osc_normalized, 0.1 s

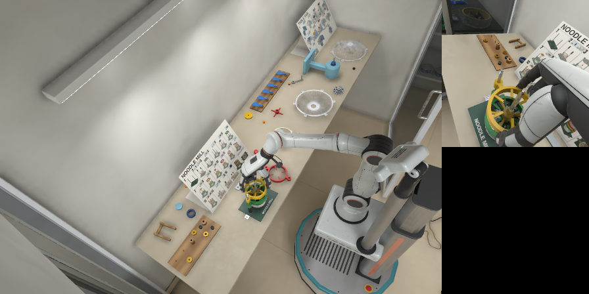R 505 192 152, -17 22 -96, 81 59 -1, 72, tips 22 3 177, 21 128 178, 9 64 89, -14 61 80, -31 60 73. Base. Camera 88 814 1527, 41 -44 -80, -85 -50 -16

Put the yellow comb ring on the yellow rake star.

[0.000, 0.000, -0.059, 0.000, 0.000, 0.000, 0.17, 0.000, 0.000, 0.000, 0.000, 0.000, 0.000, 0.000, 0.000, 0.000, 0.000, 0.000, 0.000, 0.000, 0.000, 0.000, 0.000, 0.000, 0.000]
